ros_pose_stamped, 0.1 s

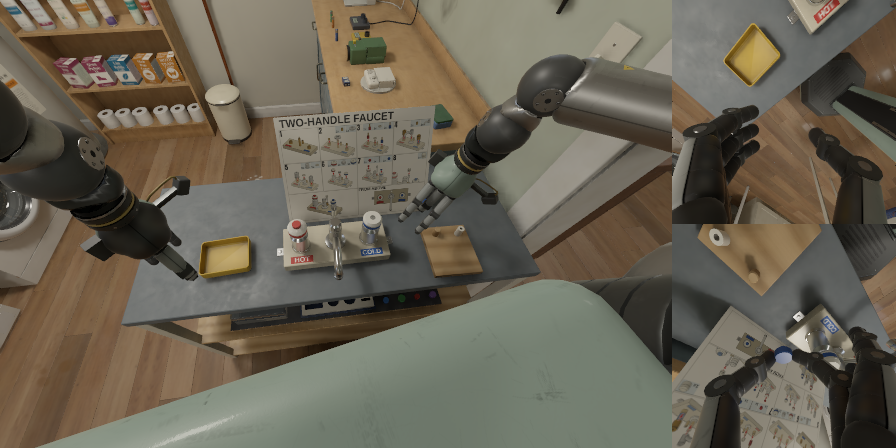R 428 -339 176, 19 19 -96, -63 77 3, 17, tips 0 -19 145, 23 79 145, 0 16 146, -23 81 144. L 384 186 260, 1 0 -100, -81 -59 -1, 58, tips 0 38 145, 23 -37 147, 0 -37 147, -23 -36 146. Base. Head -17 57. Camera 120 -22 674, 52 -16 -84, -29 -96 0
right_pose: {position: {x: 0.4282, y: -0.3393, z: 0.1762}, orientation: {x: -0.332, y: 0.933, z: 0.060, w: 0.124}}
right_gripper: {position: 0.0169}
right_thumb: {thumb_x: 0.0000, thumb_y: -0.0185, thumb_z: 0.1446}
right_index: {index_x: 0.0230, index_y: 0.0787, index_z: 0.1450}
right_middle: {middle_x: 0.0000, middle_y: 0.0161, middle_z: 0.1462}
right_ring: {ring_x: -0.0230, ring_y: 0.0808, ring_z: 0.1442}
left_pose: {position: {x: 0.3836, y: 0.1859, z: 0.2602}, orientation: {x: -0.891, y: 0.453, z: -0.005, w: 0.003}}
left_gripper: {position: 0.0575}
left_thumb: {thumb_x: 0.0000, thumb_y: 0.0382, thumb_z: 0.1447}
left_index: {index_x: 0.0230, index_y: -0.0369, index_z: 0.1469}
left_middle: {middle_x: 0.0000, middle_y: -0.0370, middle_z: 0.1466}
left_ring: {ring_x: -0.0230, ring_y: -0.0360, ring_z: 0.1460}
base: {forward: 0.0000, left: 0.0000, turn_left: 0.000}
head: {pan: -0.296, tilt: 0.996}

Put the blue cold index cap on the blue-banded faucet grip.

right_pose: {position: {x: 0.4384, y: -0.2860, z: 0.1762}, orientation: {x: -0.368, y: 0.919, z: 0.069, w: 0.124}}
right_gripper: {position: 0.0019}
right_thumb: {thumb_x: 0.0000, thumb_y: -0.0117, thumb_z: 0.1425}
right_index: {index_x: 0.0230, index_y: 0.0787, index_z: 0.1451}
right_middle: {middle_x: 0.0000, middle_y: 0.0056, middle_z: 0.1431}
right_ring: {ring_x: -0.0230, ring_y: 0.0807, ring_z: 0.1443}
left_pose: {position: {x: 0.3836, y: 0.1863, z: 0.2599}, orientation: {x: -0.891, y: 0.453, z: -0.005, w: 0.002}}
left_thumb: {thumb_x: 0.0000, thumb_y: 0.0389, thumb_z: 0.1446}
left_index: {index_x: 0.0230, index_y: -0.0368, index_z: 0.1469}
left_middle: {middle_x: 0.0000, middle_y: -0.0367, middle_z: 0.1465}
left_ring: {ring_x: -0.0230, ring_y: -0.0367, ring_z: 0.1460}
base: {forward: 0.0000, left: 0.0001, turn_left: 0.000}
